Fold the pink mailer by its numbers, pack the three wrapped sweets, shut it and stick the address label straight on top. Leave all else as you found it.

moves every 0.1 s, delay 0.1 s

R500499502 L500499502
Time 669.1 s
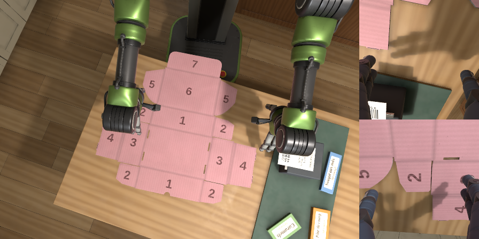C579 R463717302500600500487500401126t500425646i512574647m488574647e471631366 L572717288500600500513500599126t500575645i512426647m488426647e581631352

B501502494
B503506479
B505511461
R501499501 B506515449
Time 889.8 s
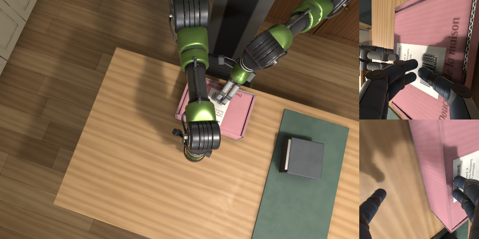C579 R518717280523590537544456579104t500438646i512560647m488560647e505662359 L533710313454570446525569567001t500507644i512490647m488489647e617678388

Lt500523506
hold
L501506502t500524506
Lt500525506
Lt500526507
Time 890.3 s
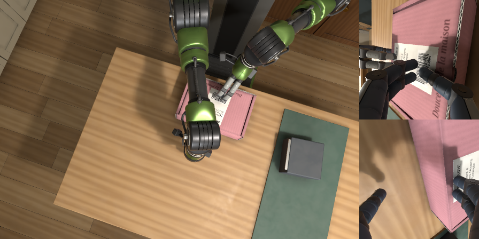C579 R518717280523590537544456579104t500438646i512560647m488560647e505662359 L534709315454570446525569567002t500508644i512490647m488489647e617678389

Lt500526507
Lt500527506
R499500500m500486501 L501501503t500527506
R499493501 L502495504
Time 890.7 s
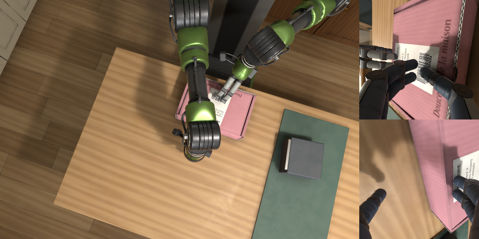C579 R518717280523590537544456579104t500439646i512560647m488560647e505662359 L534709315453570445525570567003t500510645i512490647m488489647e617678389

R499487501 L502488506t500527505
R500482502i500488501m500493501 L503484507t500522504
R500476503i500496500m500505500 L504479511t500516502
R501472503i500511499m500511499 L505476514t500507501
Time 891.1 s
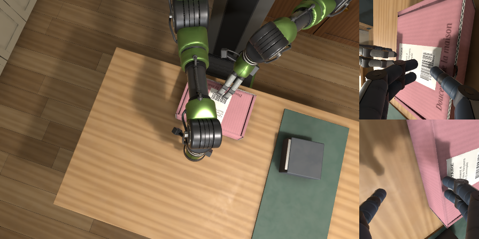C579 R517711280522591535544458579090t500439646i512544648m488548648e506663360 L534703316454571446526568568026t500533650i512490647m488489647e618678388

R500478502i500515499m500512499 L504480512t500490498
R500488501i500515499 Lt500481496
Lt500480496
Ri500504499 Lt500487497
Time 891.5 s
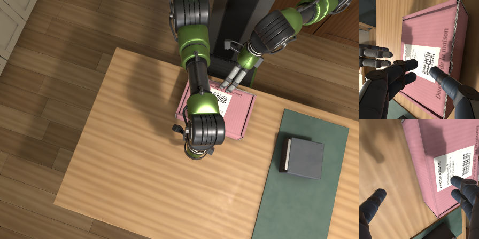C579 R517705280522591535544459580103t500439646i512559648m488559647e506663360 L536698319454571446526569568012t500519647i512490647m488489647e618678389

hold
hold
hold
L500499503
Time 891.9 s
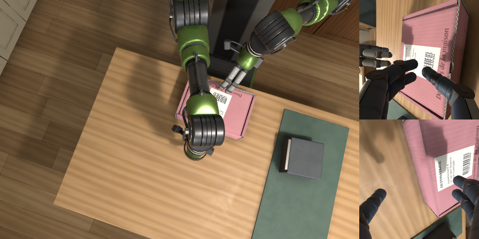C579 R517705280522591535544459579104t500439646i512560647m488560647e506663360 L535698319454571446526568568006t500513646i512490647m488489647e618678389

L500499503
hold
hold
R483491512497506499500i500501500m500501500 L521495491496509502500t500502500i500497500m500497500
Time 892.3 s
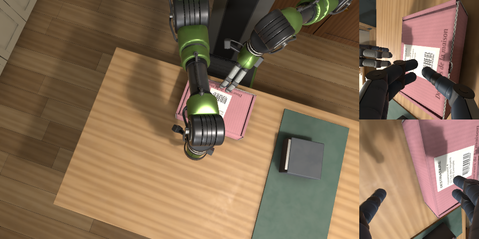C579 R517705280522591535544459579104t500439646i512560647m488560647e506663360 L535698319454571446526568568006t500513646i512490647m488489647e619678389

R466483523494511498500 L541490482492517503500t500511500i500488500m500488500
R453477531492515497500 L555487476488522503500t500516500i500483500m500483500
R451476534492515497500 L557485477485522501500
R450476533493515498500 L557485476483522498500
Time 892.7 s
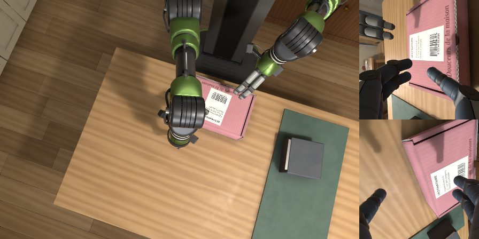C579 R504698289529593523556464575105t500439646i512561647m488561647e500669371 L552694312439563451538577552033t500526646i512476647m488475647e619676401

R451477532493515498500 L556486475481521495500
R451477531492515499500 L556486473482521492500
R452477532492515499500 L556486473483521489500
R452477533492515499500 L557485473485522487500
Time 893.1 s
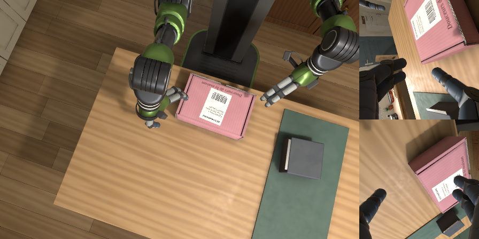C579 R488691298534594509567469568105t500438646i512561647m488561647e496673379 L569689304431557455551582526040t500529646i512472647m488472647e611676404

R455478531493514500500 L554486476487521486500
R469485522495510500500 L538490484492514489500
L519495492496507494500
R497498503
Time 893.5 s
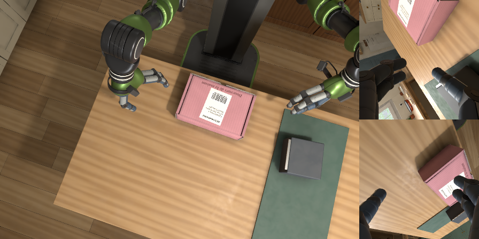C579 R474684307535594496577474559105t500438646i512561647m488561647e492675387 L585685296431561462566575501040t500529646i512472647m488472647e604678394

hold
hold
hold
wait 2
L500499500
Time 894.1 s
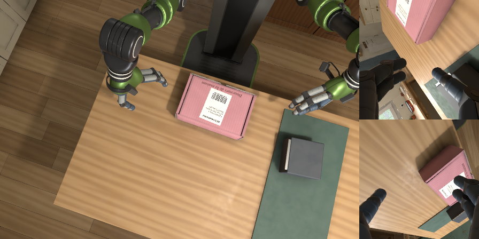C579 R473684308535594496577474559105t500438646i512561647m488561647e492675388 L586685296431562463567575500040t500529646i512472647m488472647e604678392

hold
hold
L500500501
R500500501
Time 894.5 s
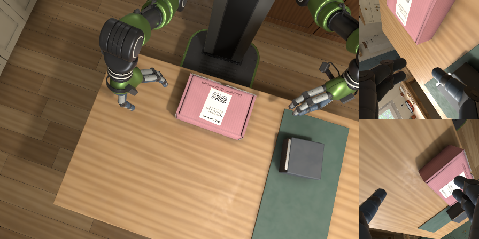C579 R473684307535594496577474559105t500438646i512561647m488561647e492675388 L586685296431562463567575500040t500529646i512472647m488472647e604678392

hold
hold
hold
hold
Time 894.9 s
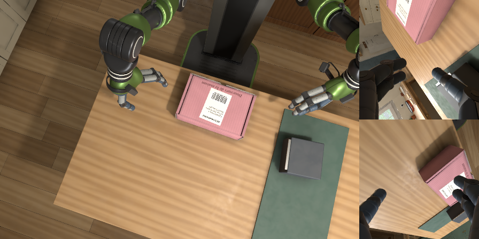C579 R473684307535594496577474559105t500438646i512561647m488561647e492675388 L586685296431562463567575500040t500529646i512472647m488472647e604678392

hold
hold
hold
hold
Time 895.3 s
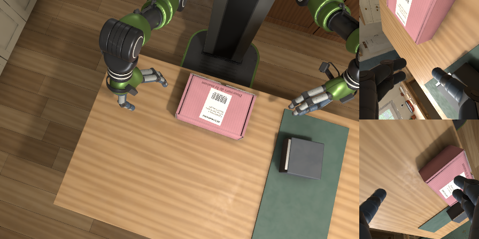C579 R473684307535594496577474559105t500438646i512561647m488561647e492675388 L586685296431562463567575500040t500529646i512472647m488472647e604678392

done
